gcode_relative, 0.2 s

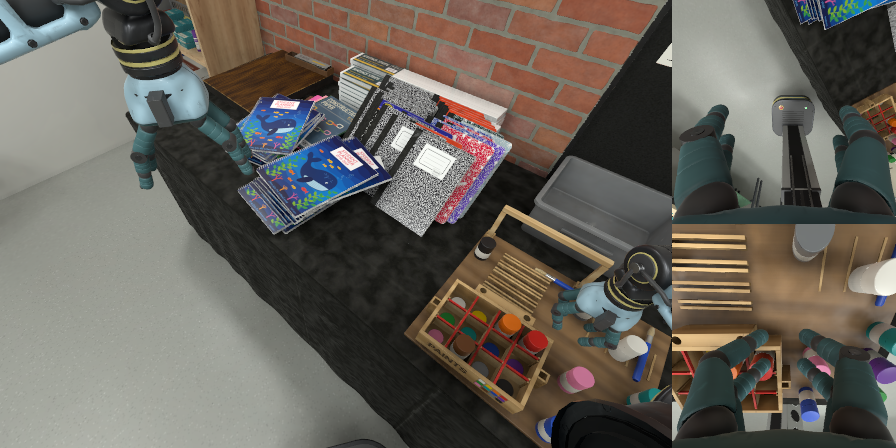R 261 -527 105, 1 0 -100, -81 -59 -1, 31, tips 18 -24 131, 19 23 131, -19 23 131, -19 -24 131. L 503 96 426, 0 0 -100, 0 -100 0, 112, tips 19 66 131, 19 -66 131, -19 -66 131, -19 66 131. Base. Camera 127 -18 718, 62 -13 -78, -21 -98 0

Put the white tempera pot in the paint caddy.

T1 G91 G1 X-15.6 Y-38.2 Z-0.8 A0.0 B0.0 C0.0 S30.9
